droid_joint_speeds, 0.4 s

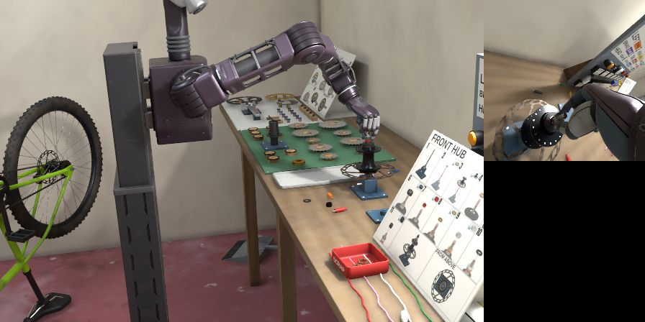R joints 116 13 -130 91 83 -77 124, 564 -87 175, 1 0 -100, 65 -76 1, 4, tips 12 27 104, 14 51 105, 5 38 53, -8 36 47, -18 35 43. Torso joints 663. Base. Camera -22 -1746 673, 12 94 -30, 99 -15 -6

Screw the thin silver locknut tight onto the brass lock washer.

[-0.01, -0.01, 0.00, -0.01, 0.00, 0.00, -0.01, 0.94, -0.024, -0.085, 0.041, -0.013, 0.076, 0.037, 0.000, 0.000, 0.000, 0.000, 0.000, 0.000, 0.000, 0.000, 0.000, 0.000, 0.000, 0.000, 0.000]
